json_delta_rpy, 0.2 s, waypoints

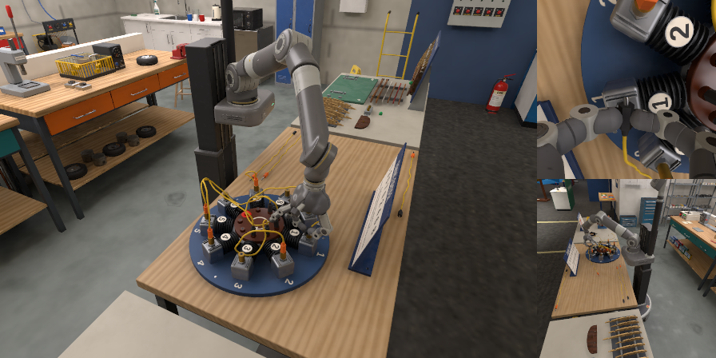R 465 -535 952, -5 -1 -100, -93 38 4, 7, tips 0 -17 157, 30 114 165, 0 14 160, -30 95 176. Base. Camera 570 -1275 1644, -25 79 -56, 96 29 0

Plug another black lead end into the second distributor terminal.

{"arm": {"position": {"x": -5.5, "y": -2.9, "z": -25.0}, "rotation": {"roll": -0.3, "pitch": -5.0, "yaw": 2.5}, "grip": 0.00, "thumb": {"thumb_x": 0.0, "thumb_y": 5.6, "thumb_z": -2.9}, "index": {"index_x": 0.0, "index_y": -8.0, "index_z": 5.0}, "middle": {"middle_x": 0.0, "middle_y": -10.0, "middle_z": -5.0}, "ring": {"ring_x": 0.0, "ring_y": -0.1, "ring_z": 0.3}}}
